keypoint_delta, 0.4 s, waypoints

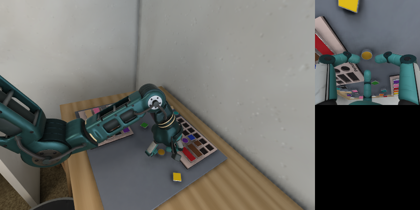R 66 448 358, -5 98 18, -97 -9 24, 39, tips 0 -28 137, 24 14 137, -25 14 136. Base. Camera 476, 7 58 81, 99 -12 0

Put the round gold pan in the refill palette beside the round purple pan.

R502512500t500500500i500500500m500500500 B500500500
